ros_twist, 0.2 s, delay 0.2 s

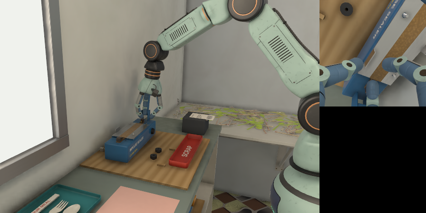R 551 -86 149, 15 0 -99, 99 5 15, 30, tips 0 -23 147, 20 11 147, -20 11 147. Base. Camera 170 836 456, 32 -91 -27, -94 -34 3

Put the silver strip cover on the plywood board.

twist: {linear: {x: 0.003, y: -0.002, z: -0.013}, angular: {x: 0.00, y: 0.00, z: 0.00}}
gripper: {position: 0.030}
thumb: {thumb_x: 0.000, thumb_y: 0.000, thumb_z: 0.000}
index: {index_x: 0.000, index_y: 0.000, index_z: 0.000}
middle: {middle_x: 0.000, middle_y: 0.000, middle_z: 0.000}
cmd_vel: {linear: {x: 0.000, y: 0.000}, angular: {z: 0.00}}
